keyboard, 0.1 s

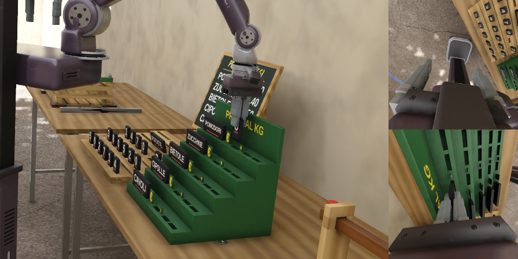R 144 285 1397, 0 100 1, -92 0 -39, 9. L -497 91 1836, 0 100 0, 93 0 -37, 94. Base. Camera 545, 2 22 98, 100 -9 0

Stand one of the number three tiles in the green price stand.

R> a1 f4 x9
